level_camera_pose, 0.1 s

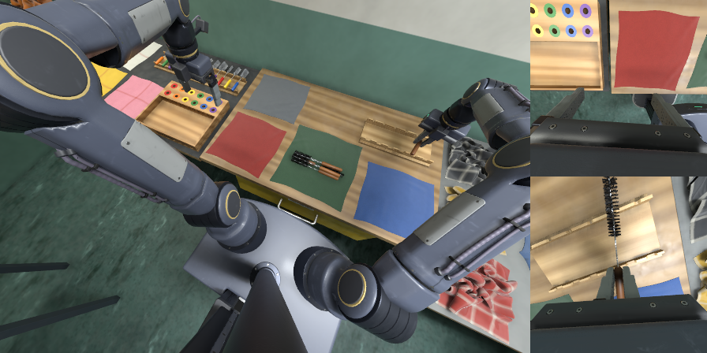R 569 556 384, 6 100 7, 76 1 -65, 13. L -196 409 459, 0 100 0, 87 0 -50, 110. Base. Head 30 66. Camera 1464, 0 92 40, 100 0 0
R642639346506600507576501435013 L451602365500600500587500450110 B500500500 E500500

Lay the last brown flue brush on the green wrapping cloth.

R631639344505600506565502424010
